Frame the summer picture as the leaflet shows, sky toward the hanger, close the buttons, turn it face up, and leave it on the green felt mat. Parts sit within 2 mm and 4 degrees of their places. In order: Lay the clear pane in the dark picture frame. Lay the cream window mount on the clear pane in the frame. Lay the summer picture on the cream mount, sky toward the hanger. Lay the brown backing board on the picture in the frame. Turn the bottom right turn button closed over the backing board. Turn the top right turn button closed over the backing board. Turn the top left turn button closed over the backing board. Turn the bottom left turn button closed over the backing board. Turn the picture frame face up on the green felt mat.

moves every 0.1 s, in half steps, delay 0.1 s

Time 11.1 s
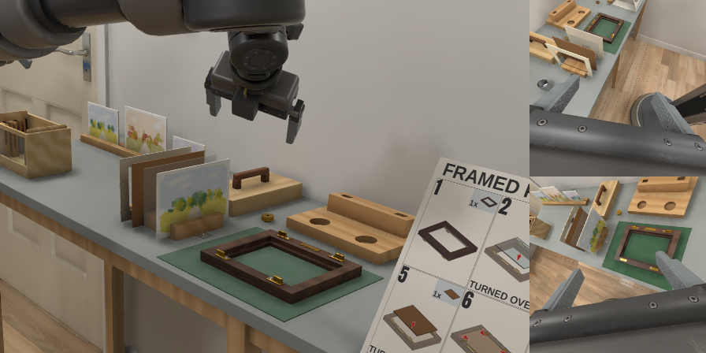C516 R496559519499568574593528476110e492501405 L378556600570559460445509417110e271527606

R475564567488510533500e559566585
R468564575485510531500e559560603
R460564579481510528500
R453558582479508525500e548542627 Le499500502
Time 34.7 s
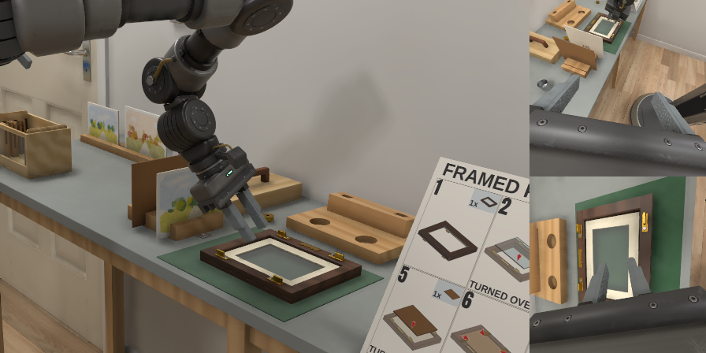C516 R500609544556583500452532418030e493508519 L378556600570559460445509417110e271527606

R475418538484446502500
R466432547487446501500
R460448557487448501500
R452468569484448502500
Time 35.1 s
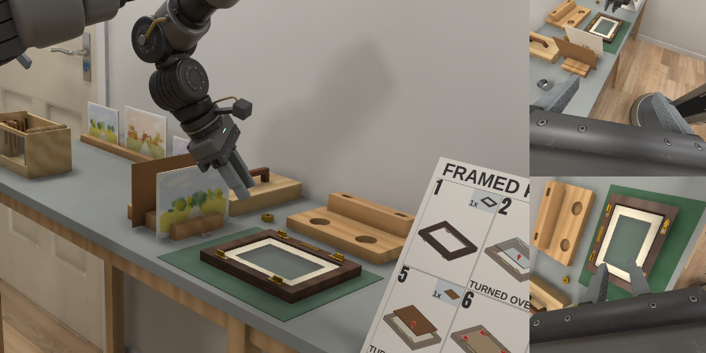C516 R493592553552584514490522403030e492493517 L378556600570559460445509417110e271527606

R447480577484448502500
R442486581484446502500
R440488580486446500500e469488532
R440492580487446501500e465490535
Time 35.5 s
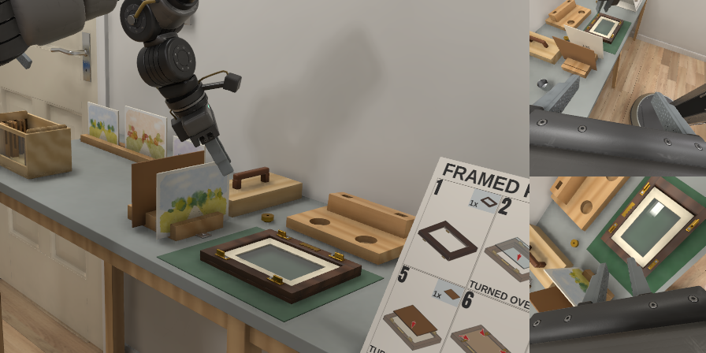C516 R483588568545587522525511404030e486491523 L378556600570559460445509417110e271527606

R440498580487446501500
R443506575486448503500
R447512570487452501500
R459512555492462502500
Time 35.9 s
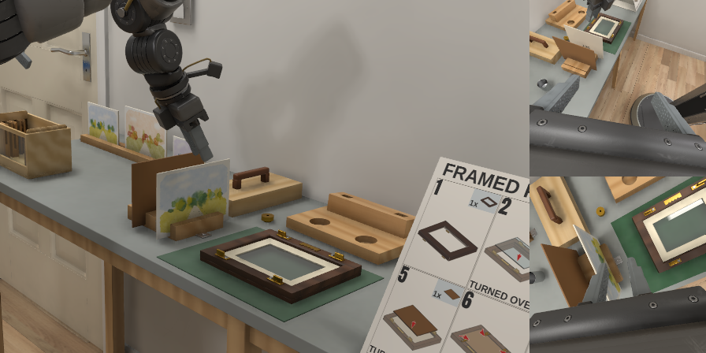C516 R471588584535589528557503418030e480491529 L378556600570559460445509417110e271527606

R471510536494474501500
R486504517497486501500
R494502506
hold
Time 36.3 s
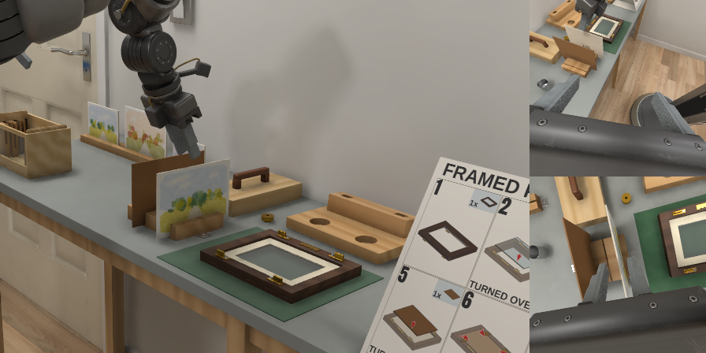C516 R466590590531591529569500428030e478493532 L378556600570559460445509417110e271527606

hold
R503510502
R508522505e505524503
R512538510e508544505
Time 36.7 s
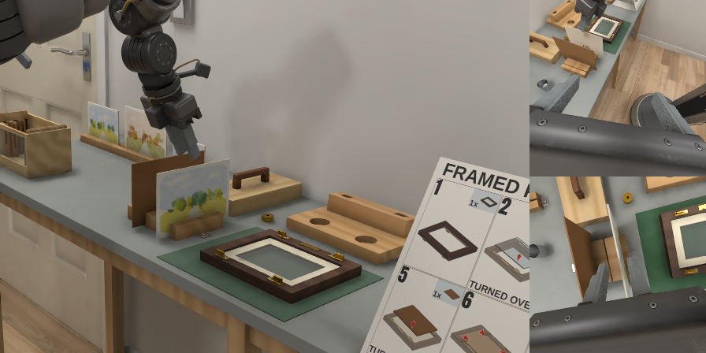C516 R467591591530591530569500428030e478493532 L378556600570559460445509417110e271527606

R515544514e509546504
R513538513e507540504
R509526508500498500470e502524504
R505514503
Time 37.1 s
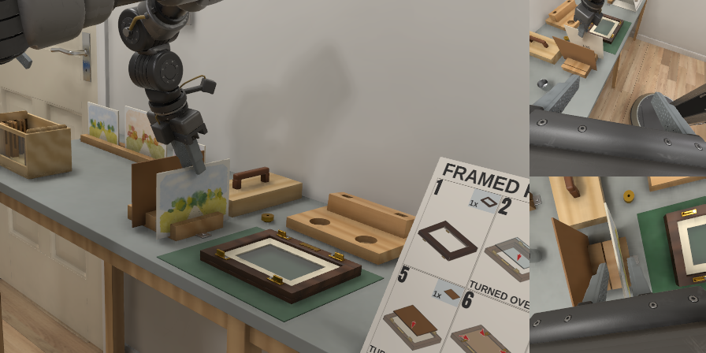C516 R469599593530591529569500428025e479502533 L378556600570559460445509417110e271527606

hold
hold
R500498500
R499488502
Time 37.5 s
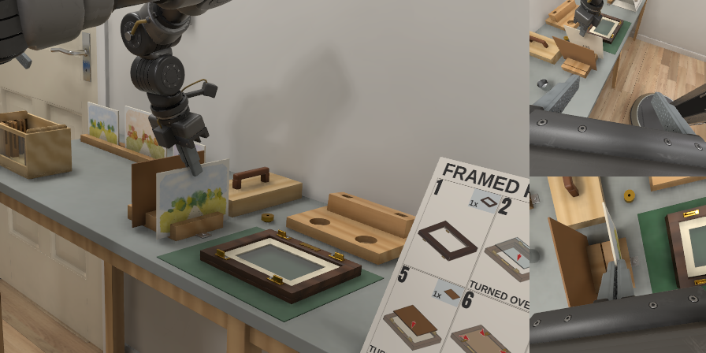C516 R470600593530591529570500428002e479503533 L378556600570559460445509417110e271527606

R498476499
R503458495502496501500
R512446486501488503500
R530448469501474506500
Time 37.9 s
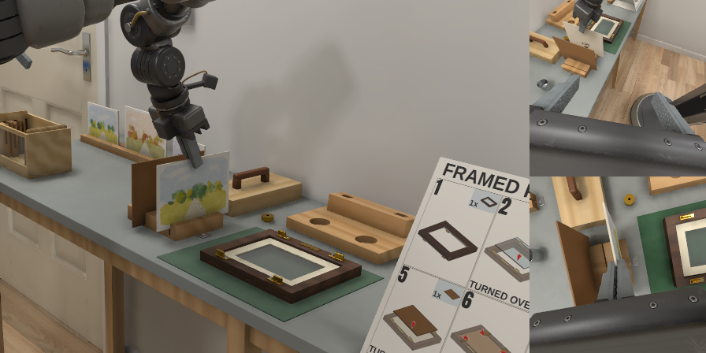C516 R470595593529591530571501429003e480500532 L378556600570559460445509417110e271527606

R544462452502460508500
R556480441502452511500
R561492437501450513500
R562498435501448513500e580528368
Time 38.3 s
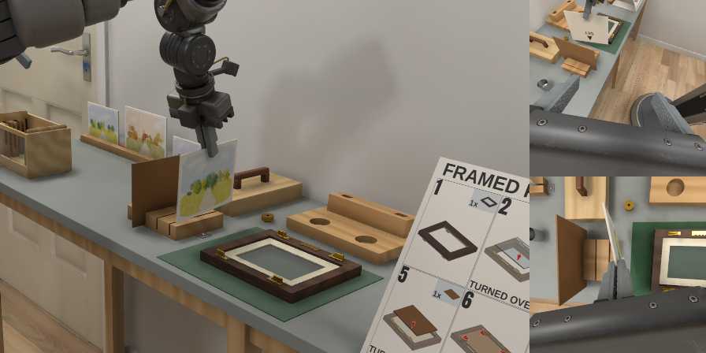C516 R479588584515592537587505451002e494495515 L378556600570559460445509417110e271527606

R560500434501448513500
R560502434502448511500
R561502433502448511500
R562502431502448511500
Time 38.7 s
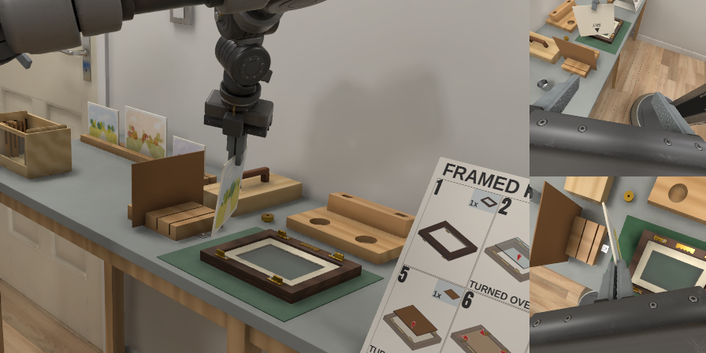C516 R492588569491592539598514488002e509501485 L378556600570559460445509417110e271527606

R561500433502448511500e518524428
R561502433502448511500
R560502431501448510500
R551508438501448510500e502514494
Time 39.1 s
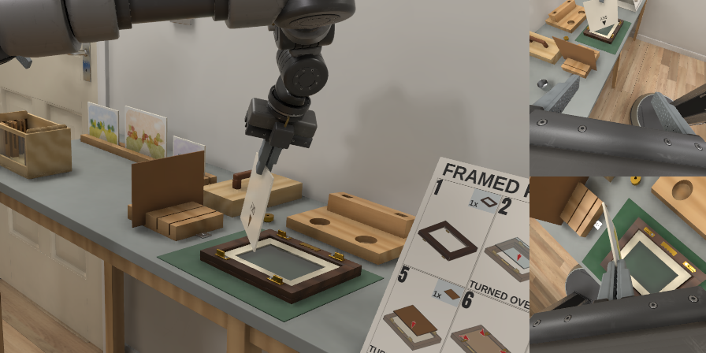C516 R503589557473590535596521518002e511504475 L378556600570559460445509417110e271527606

R538510453501450510500
R521516471501460510500
R509514487501472506500
R501510496501484503500
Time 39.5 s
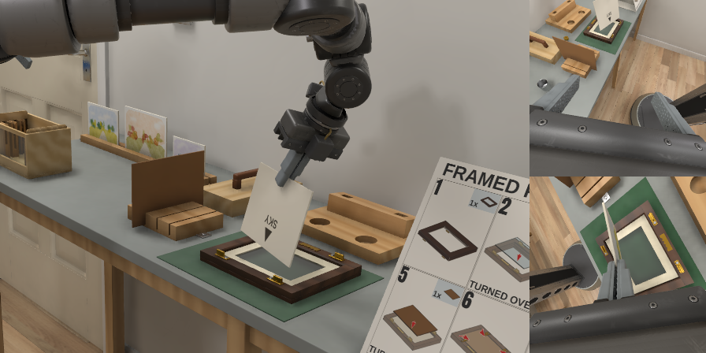C516 R510591549457587525584528547002e511506478 L378556600570559460445509417110e271527606

R498502499500494500500
hold
hold
hold
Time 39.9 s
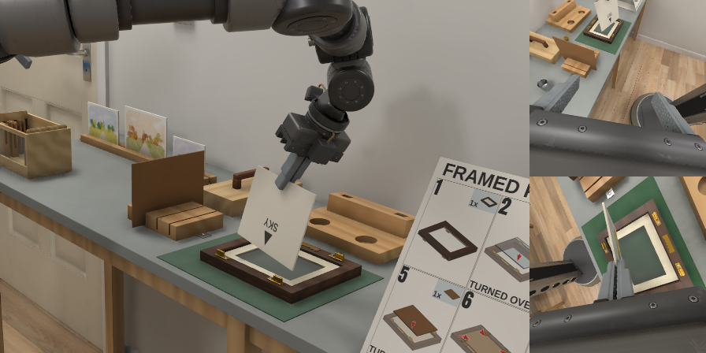C516 R509592549457587524582528550002e511506479 L378556600570559460445509417110e271527606

R498512499
R497524498500502500500
R497530498
R497526498
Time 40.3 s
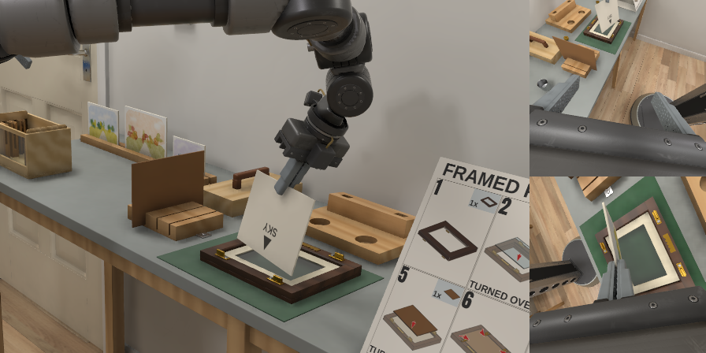C516 R509595548457587524583528549002e511508479 L378556600570559460445509417110e271527606

R495520497500496500500
R490514493500488500500
R484506492500480500500
R476502489500474500500e497506515
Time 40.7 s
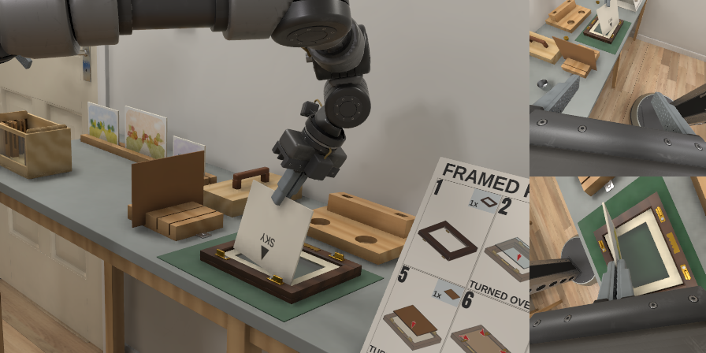C516 R508598547456587522580528553002e511510480 L378556600570559460445509417110e271527606

R476500489500472500500
R481500490500476500500
hold
R495500497
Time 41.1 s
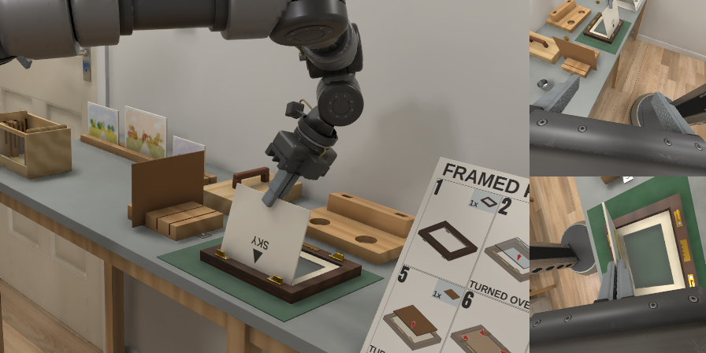C516 R504599546453587514570527566002e510510483 L378556600570559460445509417110e271527606

R498500499499500502500
hold
hold
hold
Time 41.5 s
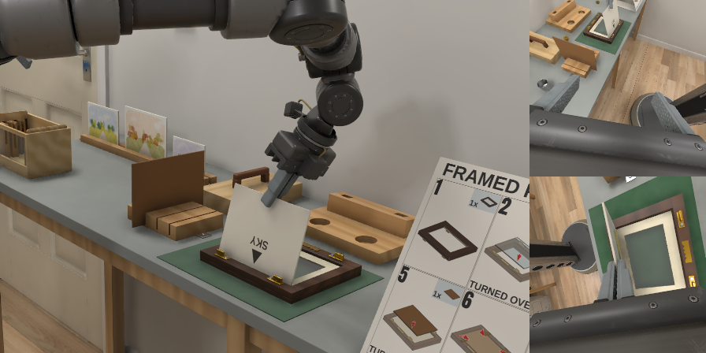C516 R504599546453587514570528566002e510510484 L378556600570559460445509417110e271527606

R498500499500500500540
R498500499500500500540
R500500500500500500540
R500500500500500500540
R500500500500500500527
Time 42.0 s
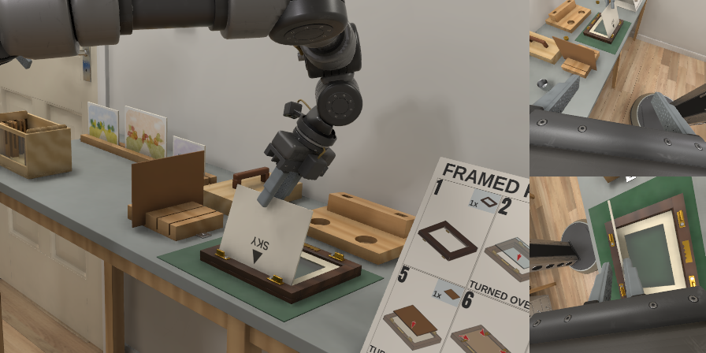C516 R504599545453587513570527566026e510510484 L378556600570559460445509417110e271527606

hold
hold
hold
R506504506
R515512514
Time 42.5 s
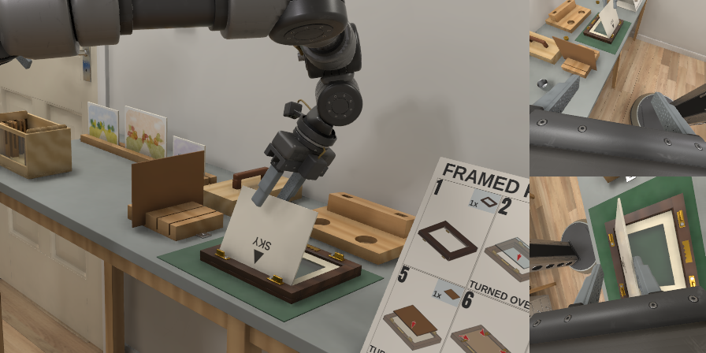C516 R504599546453587514570527566046e510510484 L378556600570559460445509417110e271527606

R526522526
R536532533
R537540539
R536548536
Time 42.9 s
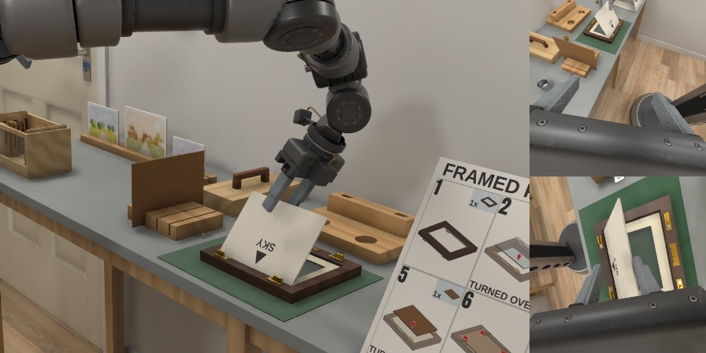C516 R509603551453587513570528566046e508512491 L378556600570559460445509417110e271527606

R531552530
R525552524
R520548518
R515542514
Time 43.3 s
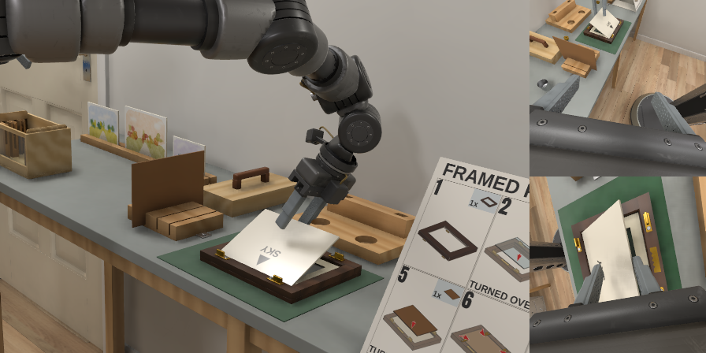C516 R515613556452587513569528566046e503521505 L378556600570559460445509417110e271527606

R511534509
R507528507
R508518505
R509510508
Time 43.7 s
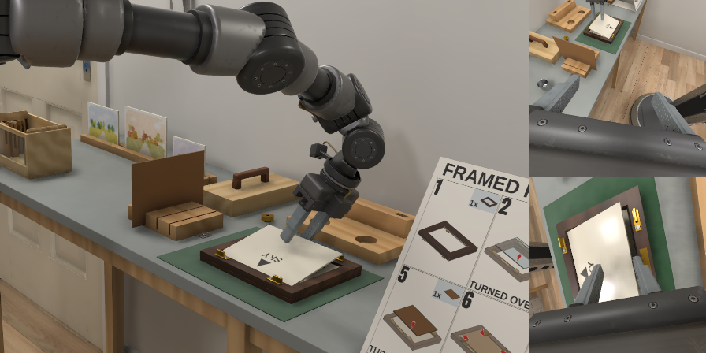C516 R517620558453587513570528566046e498529510 L378556600570559460445509417110e271527606

R511502509
R509498508
R506498506
hold
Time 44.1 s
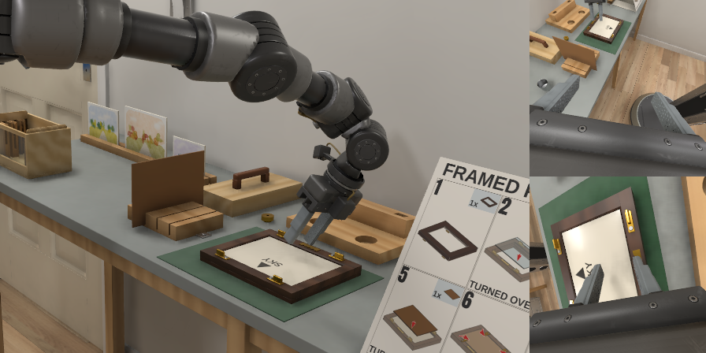C516 R519620560453587513570527566046e496533514 L378556600570559460445509417110e271527606

hold
hold
R498488503501508498484
R490474508501520498500
R475456520501534496500
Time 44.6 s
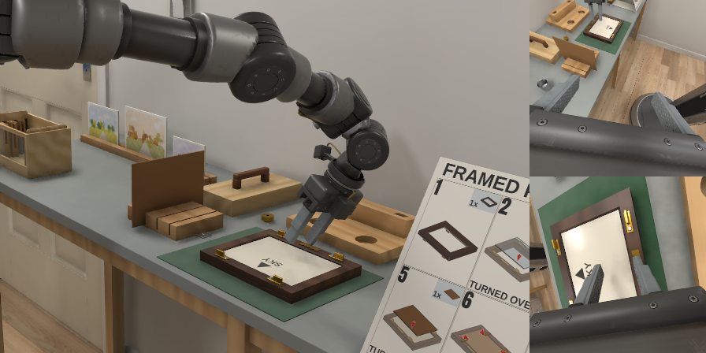C516 R519619561454587515572527564038e498530511 L378556600570559460445509417110e271527606

R457440529500544493500
R440426544500552488500
R426422554499556487500
R413422563500560488500
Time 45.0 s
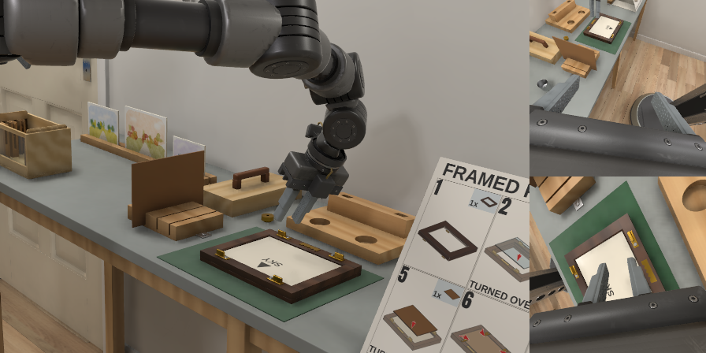C516 R512610566463589526587523543030e506522497 L378556600570559460445509417110e271527606

R408428564500560488500
R404436566500562488500
R401446567500562488500
R399460565500560488500
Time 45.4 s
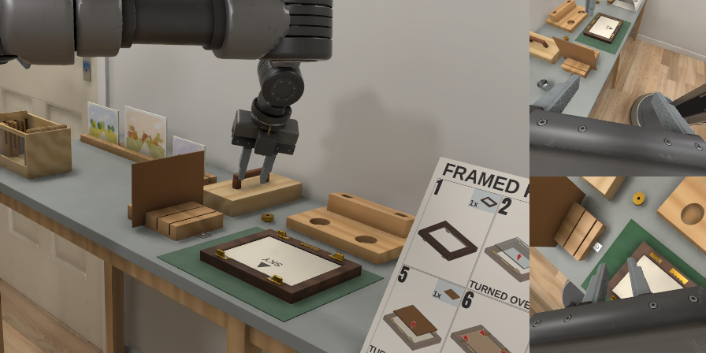C516 R492594580487592538599514500030e507517496 L378556600570559460445509417110e271527606

R396472568500560488500
R394482569500562488500
R393488568500562488500e402466641
R396496563500560488500e379446643
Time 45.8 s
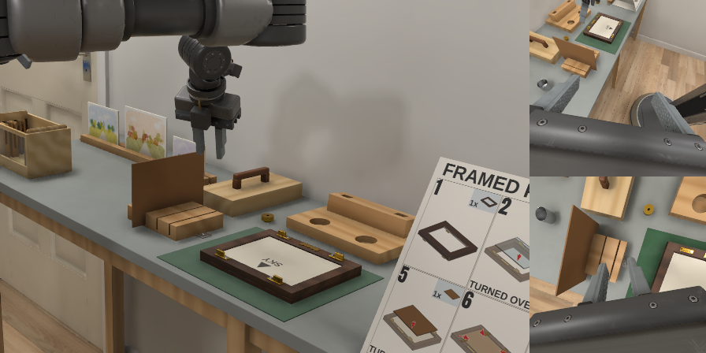C516 R474589591508592539593507465030e498515512 L378556600570559460445509417110e271527606

R402504558500556488500e358438636
R423508545501544491500e371450604
R449510531500532493500e404472566
R476504515e446486534
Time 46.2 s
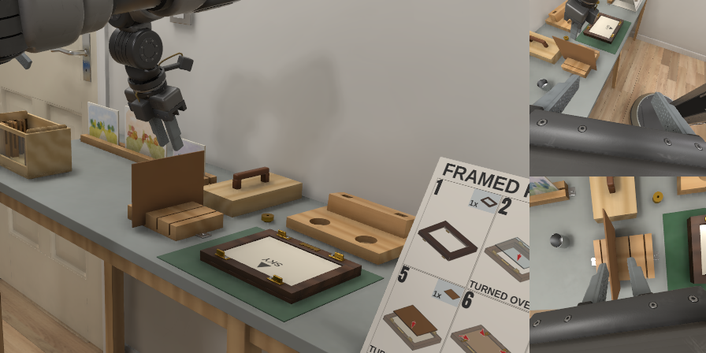C516 R455590603528590533575501434030e474505538 L377556600570559460445509417110e271527606

R493506503500506500500
hold
hold
hold
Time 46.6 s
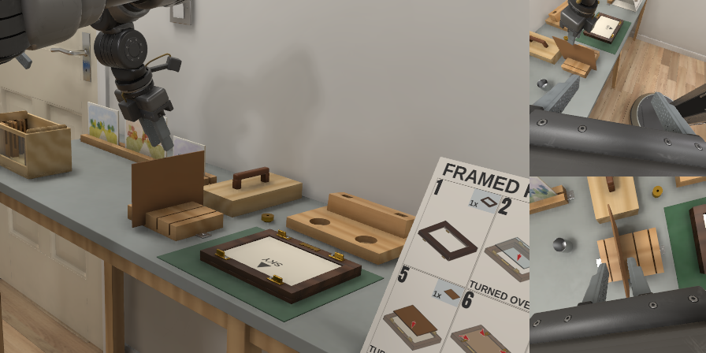C516 R453590605531590531570500428030e467504542 L378556600570559460445509417110e271527606

R501510503
R507522507
R515536510
R517542514498502499500
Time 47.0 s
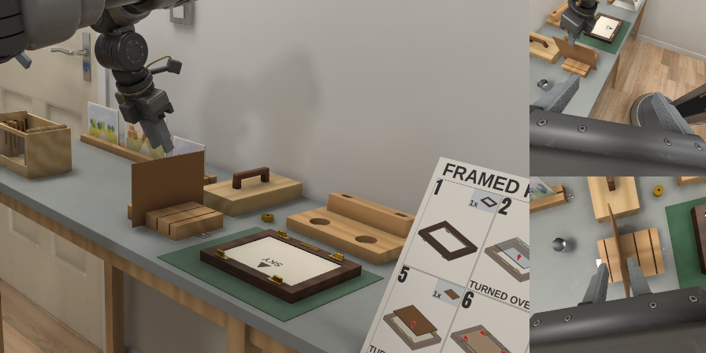C516 R453592605531590531570500428030e467505542 L377556600570559460445509417110e271527606

R514538512
R509528508500500500470
R505514503
hold
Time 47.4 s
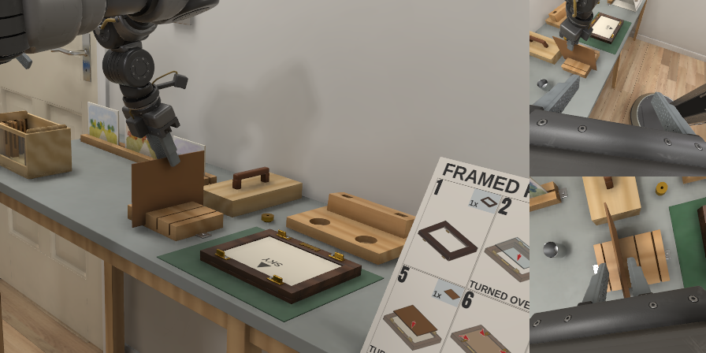C516 R456600608532590530569500428023e466511543 L378556600570559460445509417110e271527606

hold
hold
hold
R499498502
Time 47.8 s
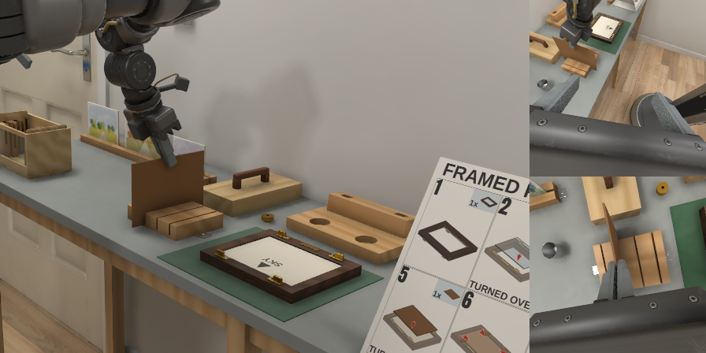C516 R456600608531590530569500428003e467511543 L378556600570559460445509417110e271527606

R499490502
R501476498
R508456491502506501500
R519444479504512501500e518454483
